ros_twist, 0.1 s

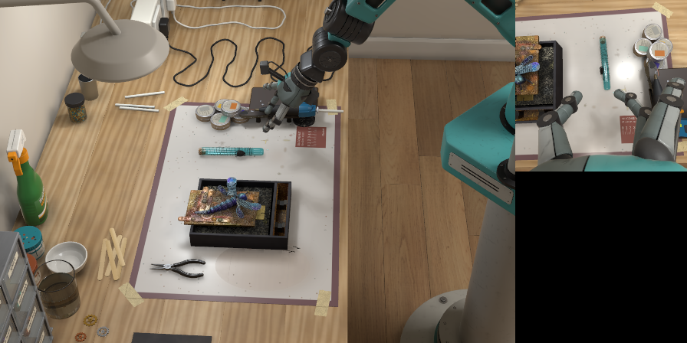R 420 428 127, 40 40 -82, 71 -70 1, 43, tips 0 -34 122, 19 85 110, 0 24 123, -19 85 110. Camera -700 1372 1338, 57 -46 -68, -65 -76 -3

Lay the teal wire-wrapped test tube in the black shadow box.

twist: {linear: {x: 0.088, y: 0.062, z: -0.128}, angular: {x: 0.01, y: 0.01, z: 0.07}}
gripper: {position: 0.035}
thumb: {thumb_x: 0.000, thumb_y: 0.000, thumb_z: 0.000}
index: {index_x: 0.000, index_y: 0.000, index_z: 0.000}
middle: {middle_x: 0.000, middle_y: -0.010, middle_z: 0.001}
ring: {ring_x: 0.000, ring_y: 0.000, ring_z: 0.000}
